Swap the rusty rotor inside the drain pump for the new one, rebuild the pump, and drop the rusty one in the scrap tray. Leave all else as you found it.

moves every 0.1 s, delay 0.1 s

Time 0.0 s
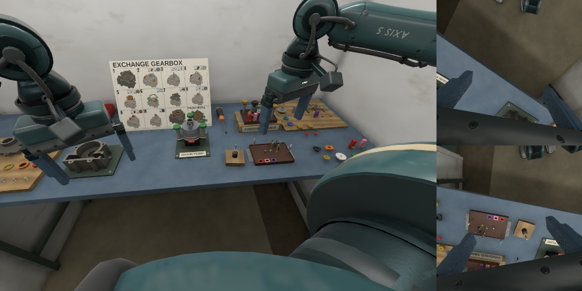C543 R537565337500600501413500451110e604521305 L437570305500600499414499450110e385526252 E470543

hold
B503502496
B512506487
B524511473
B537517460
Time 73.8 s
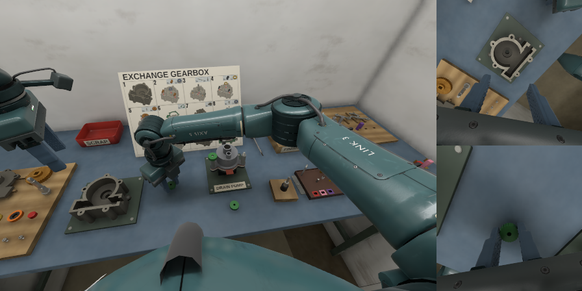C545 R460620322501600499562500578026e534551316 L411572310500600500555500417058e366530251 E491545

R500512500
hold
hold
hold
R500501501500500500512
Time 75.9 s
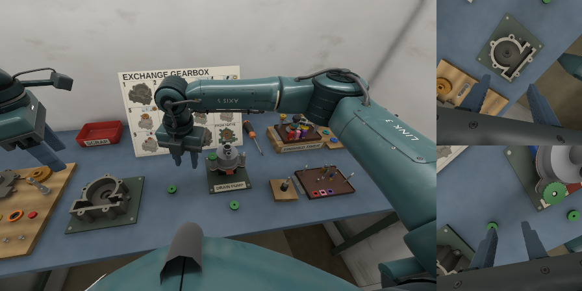C545 R476598328500600500596500473038e549542319 L411572310500600500555500417058e366530251 E491545

R535487513499539499500
R532494512499538499500
R527501510500537500500
R518510507500529499500
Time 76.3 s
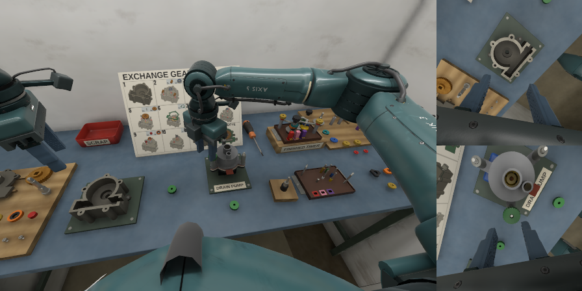C545 R489593333500600500568500426038e562539319 L411572310500600500555500417058e366530251 E491545

R508516503500516499500
R502515501
R500508500500501500500
hold
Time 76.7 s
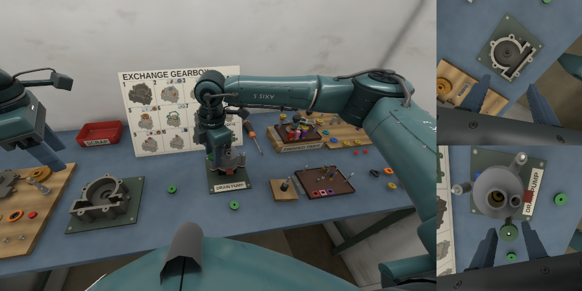C545 R493599335500600500551500414038e566542318 L411572310500600500555500417058e366530251 E491545

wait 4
R500499500
hold
hold
hold
R499500500500500500462
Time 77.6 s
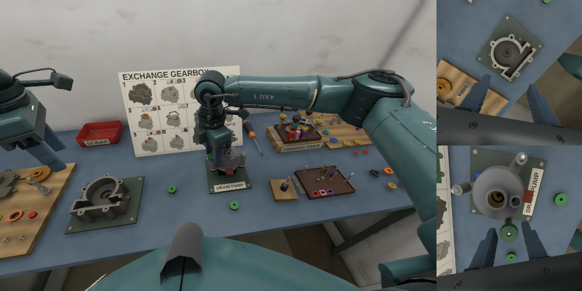C545 R493599335500600500551500414038e566542318 L411572310500600500555500417058e366530251 E491545

hold
R499500500
hold
hold
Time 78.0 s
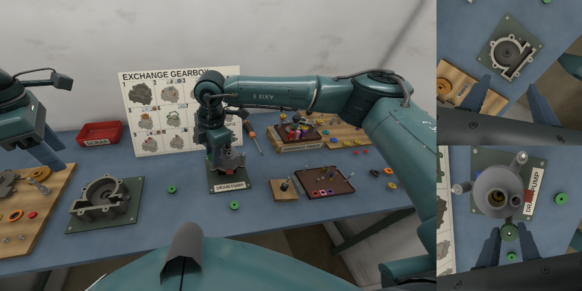C545 R493599335500600500551500414026e566542318 L411572310500600500555500417058e366530251 E491545

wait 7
R500500500500476500500
R500500500500451501500
R500500500500438501500
R500500500500438501500
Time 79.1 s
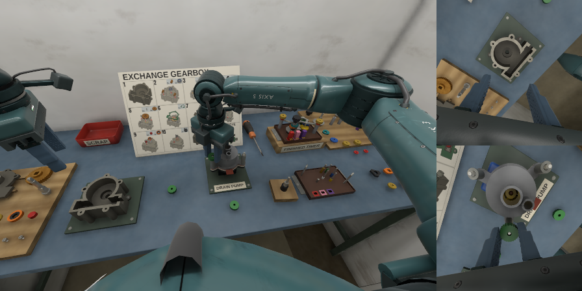C545 R493599335500600500583500444026e566542318 L411572310500600500555500417058e366530251 E491545

R500500500500438501500
R500500500500437501500
R500500500500437501500
R500500500499438502500
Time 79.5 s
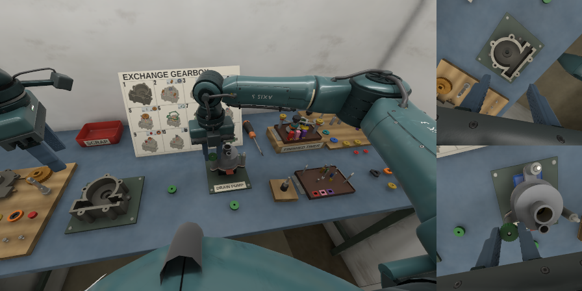C545 R493599335501600500596499529026e566542318 L411572310500600500555500417058e366530251 E491545

R500500500499438502500e501497500
R500500500499438501500
R500500500499438501500
R500500500499438501500
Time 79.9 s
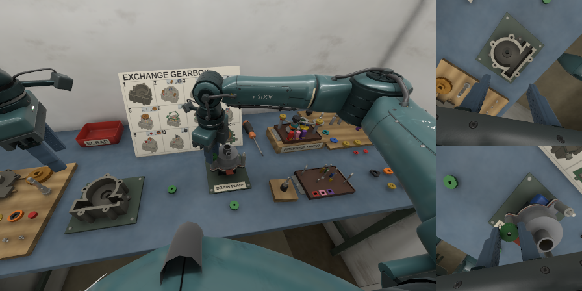C545 R492599335501600500538499592026e566541318 L411572310500600500555500417058e366530251 E491545

R500500500499438501500
R500500500499438501500
R500500500499438501500
R500500500499438501500
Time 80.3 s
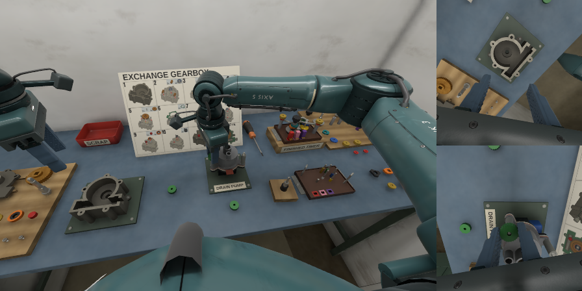C545 R492599335500600501453500588026e566542318 L411572310500600500555500417058e366530251 E491545

R500501500500438501500
R500501500500438501500
R500501501500438501500
R500501501500438501500e501497500
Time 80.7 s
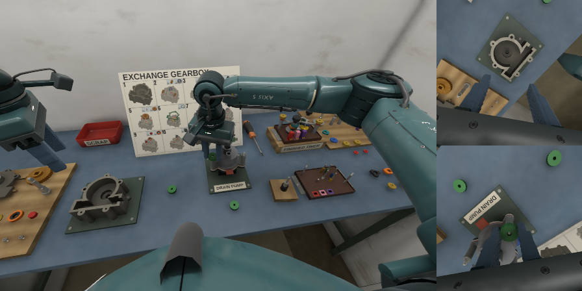C545 R493599335500600500402500519026e566542318 L411572310500600500555500417058e366530251 E491545

R500501501500438501500
R500501500500438501500
R500501500499437501500
R500501500499441501500
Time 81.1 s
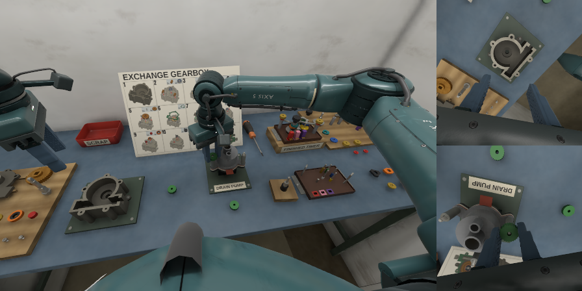C545 R493598335501600501423501436026e566541318 L411572310500600500555500417058e366530251 E491545

R500501500499462501500
hold
hold
R500501500499500501500
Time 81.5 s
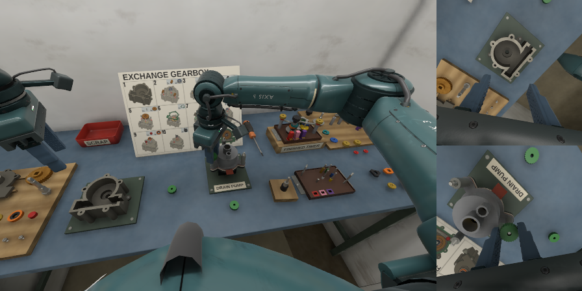C545 R493598335500600501458501409026e566541318 L411572310500600500555500417058e366530251 E491545

hold
hold
R500501500499525500510
R500501500499549500509
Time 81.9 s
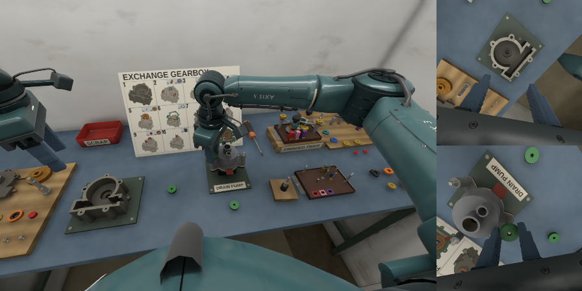C545 R493598335500600501456500410026e566541318 L411572310500600500555500417058e366530251 E491545

R500501500500561500500
R500499501500562500500
R500499500500562500500
R500500500500562499500e499496501
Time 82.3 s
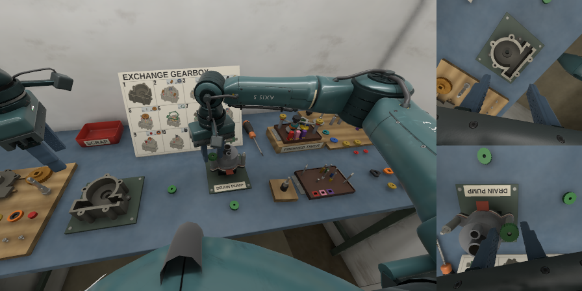C545 R493599335500600501403500474035e566542318 L411572310500600500555500417058e366530251 E491545

R500500500500561499500
R499499500500562500500
R500500500500562500500
R500500500500562500500
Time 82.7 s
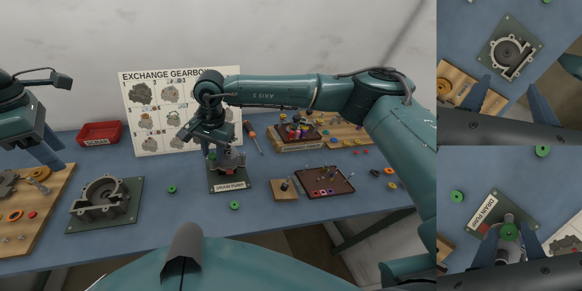C545 R492598335500600501419500558035e566541318 L411572310500600500555500417058e366530251 E491545

R500500500500562499500
R500500499500562499500
R500500500500562500500
R500500500500561500500
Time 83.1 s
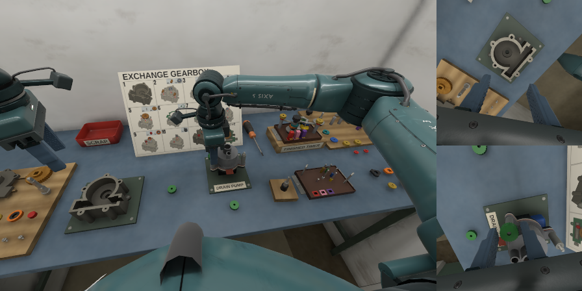C545 R493598335501600500494500600035e566541318 L411572310500600500555500417058e366530251 E491545

R500500500500561500500
R500500500500562499500
R500500500500562499500
R500500500500562499500
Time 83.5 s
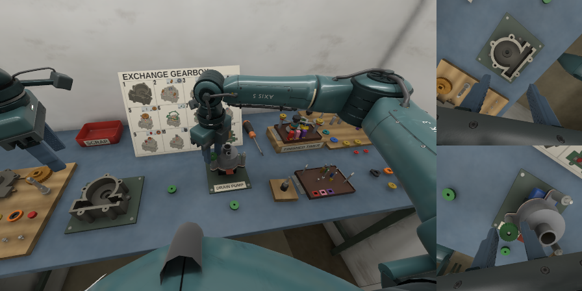C545 R493598335501600500573500568035e566542318 L411572310500600500555500417058e366530251 E491545

R500500500500562500500
R500499500500562500500e501496500
R500500500500562499500
R500500500500561499500
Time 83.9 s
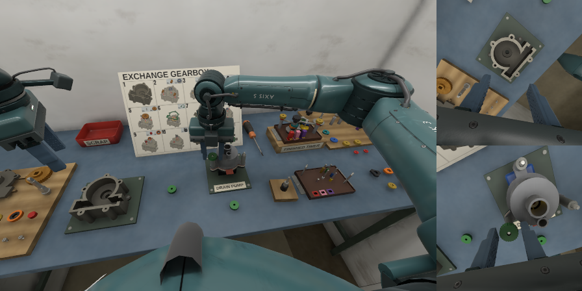C545 R493598335500600500599500487035e566542318 L411572310500600500555500417058e366530251 E491545

R500500500500562499500
R500499500500562499500
R500500500500562499500
R500500500500557500500
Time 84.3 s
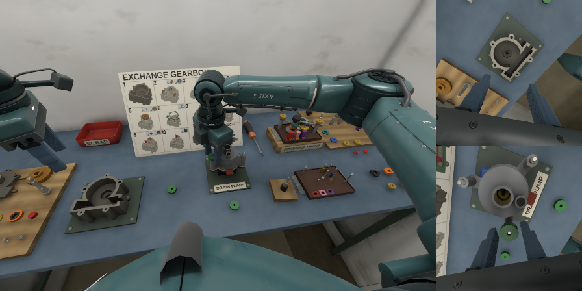C545 R493598335500600500553500415035e566541318 L411572310500600500555500417058e366530251 E491545

R500500500500537500500
R500500500500515500500
hold
hold
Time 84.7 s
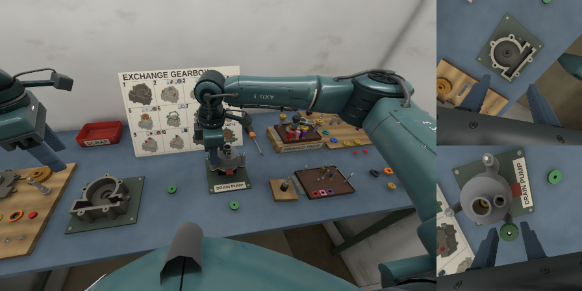C545 R493598335499600500511500401035e566542318 L411572310500600500555500417058e366530251 E491545

R500500500500475500465
R500500500500451500500
R500500500500439501500
R500500500500438501500
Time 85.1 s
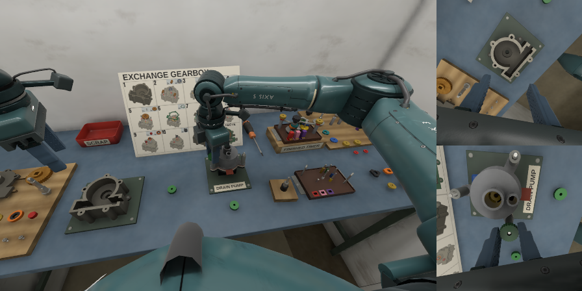C545 R493598335500600500553500415027e566542318 L411572310500600500555500417058e366530251 E491545

R500500500500438501500
R500500500500438501500
R500500500500438501500
R500500500500438501500
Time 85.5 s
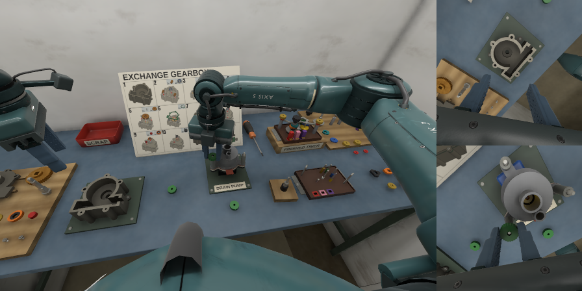C545 R493598335500600499599500487026e566542318 L411572310500600500555500417058e366530251 E491545

R500500500500438501500e501496500
R500500500500438501500
R500500500500438501500
R500500500499438502500
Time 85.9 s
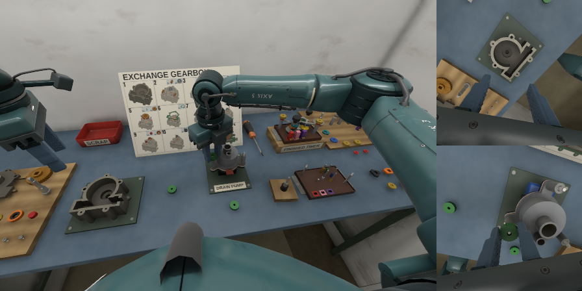C545 R493598335501600500573499568026e566541318 L411572310500600500555500417058e366530251 E491545

R500500500499438502500
R500500500499438501500
R500500500499438501500
R500500500499438501500
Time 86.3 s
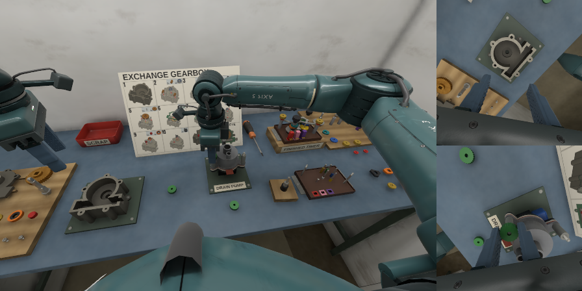C545 R492598335501600501493499600026e566541318 L411572310500600500555500417058e366530251 E491545

R500500500499438501500
R500500500499439501500
R500500500500438501500
R500500500500438501500e501497500
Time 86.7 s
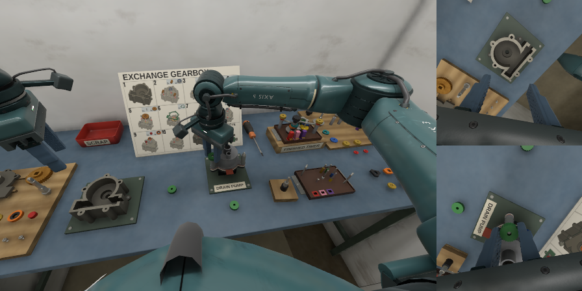C545 R493598335500600501419500559026e566542318 L411572310500600500555500417058e366530251 E491545

R500500500500438501500
R500501500500438501500
R500501500500438501500
R500501500500438501500
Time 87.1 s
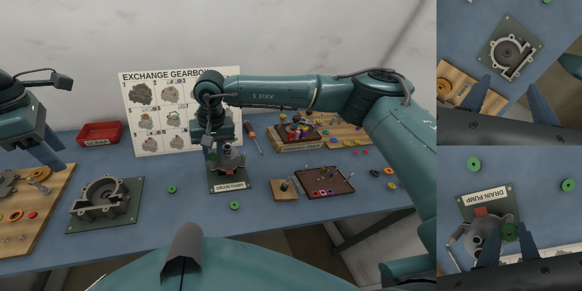C545 R493598335500600500403500474026e566541318 L411572310500600500555500417058e366530251 E491545

R500501500500438501500
R500501500499442501500
R500501500499462501500
hold
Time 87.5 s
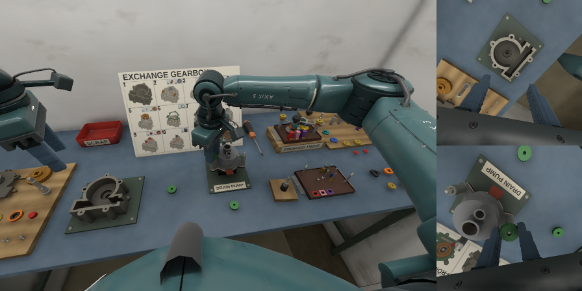C545 R493598335500600501454501411026e566541318 L411572310500600500555500417058e366530251 E491545

hold
hold
R500501500500525501510
R500501500500549501509
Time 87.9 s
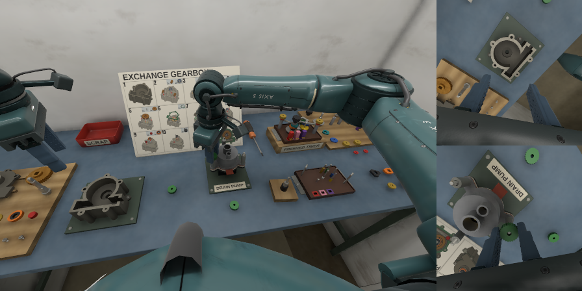C545 R493598335500600501457501410026e566541318 L411572310500600500555500417058e366530251 E491545

R500500500499561500500e501498500
R500499500499562500500
R499499500500562499500
R500500500500562499500
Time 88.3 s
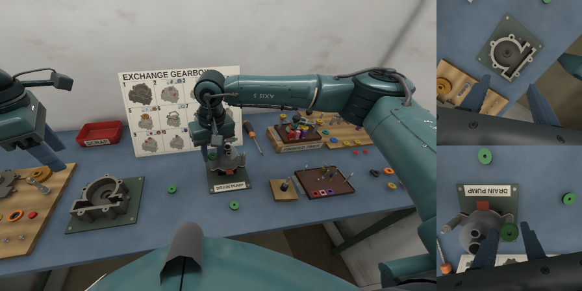C545 R493598335500600500404500474035e566541318 L411572310500600500555500417058e366530251 E491545

R500500500500562500500
R500500500500562500500
R500500500500562499500
R500500500500562499500
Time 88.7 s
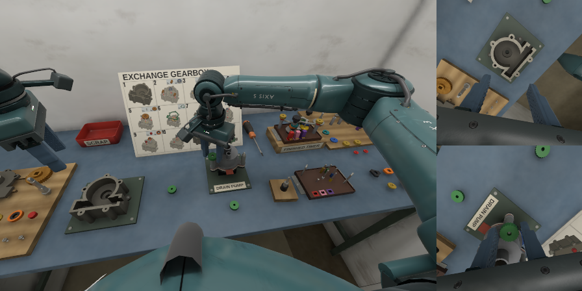C545 R493598335500600500418500558035e566541318 L411572310500600500555500417058e366530251 E491545

R500500500500562500500
R500500500500561500500
R500500500500561499500
R500500500500562499500e499495501
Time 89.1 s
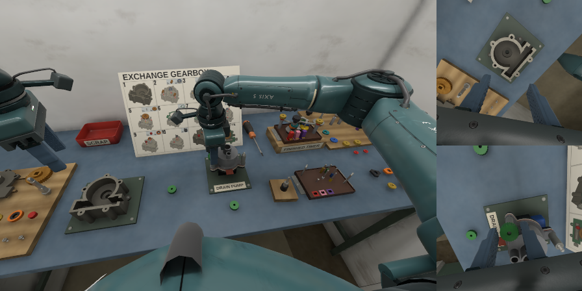C545 R493598335500600500493500600035e566542318 L411572310500600500555500417058e366530251 E491545

R500500500500562499500
R500499500500562499500
R500500500500562499500
R500500500500562499500
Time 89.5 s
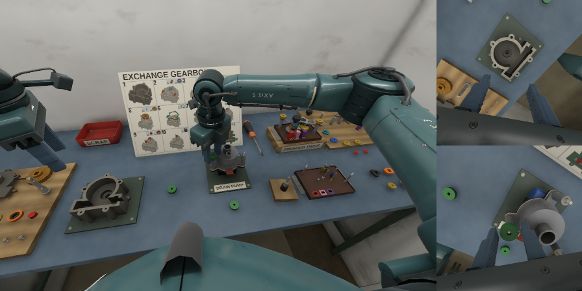C545 R493598335501600499572500569035e566541318 L411572310500600500555500417058e366530251 E491545

R500500500500562499500
R500500500500562499500
R500500500501562499500
R500500500501562499500
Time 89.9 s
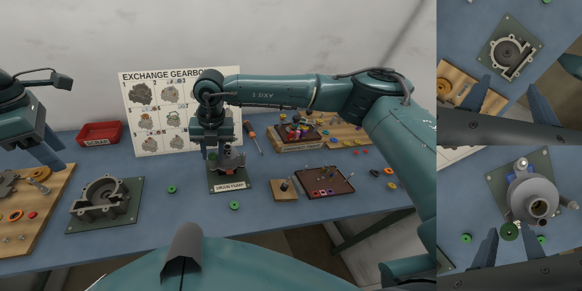C545 R493598335500600499599500488035e566541318 L411572310500600500555500417058e366530251 E491545

R500500500500562500500
R500500500500562500500
R500500500500562500500
R500500500500558499500
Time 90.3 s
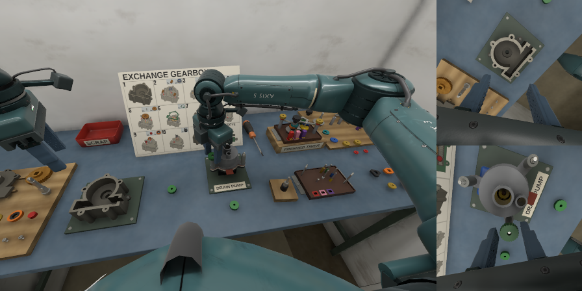C545 R493598335500600500553500415035e566541318 L411572310500600500555500417058e366530251 E491545

R500500500500537499500
R500500500500515500500
hold
hold
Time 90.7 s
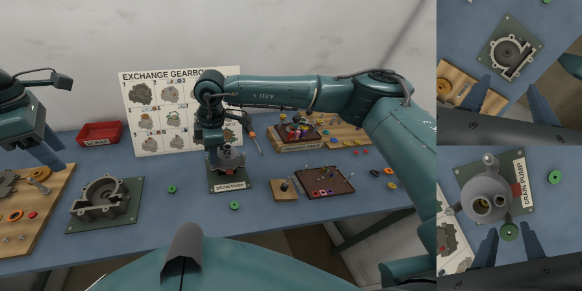C545 R493598335500600500511500401035e566541318 L411572310500600500555500417058e366530251 E491545

R500499500500475500465
R500500500500450500500
R500500500500439500500
R500500500500439501500
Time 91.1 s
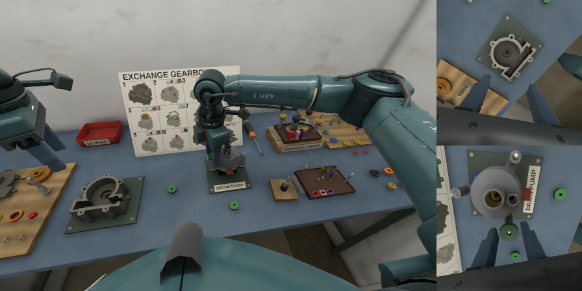C545 R493598335500600500553500415035e566542318 L411572310500600500555500417058e366530251 E491545

R500500500500438501500
R500500500500438501500
R500500500500438500500e499495501
R500500500500438500500
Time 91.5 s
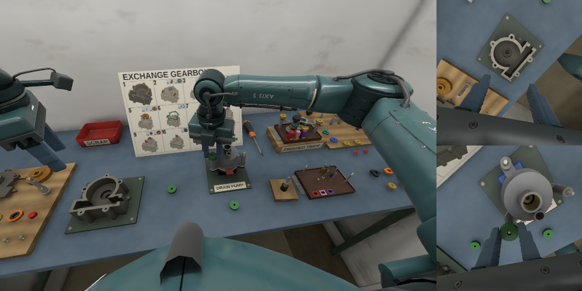C545 R493598335500600500599500487027e566542318 L411572310500600500555500417058e366530251 E491545

R500500500500438501500
R500500500500438501500
R500500500500438501500
R500500500500438501500
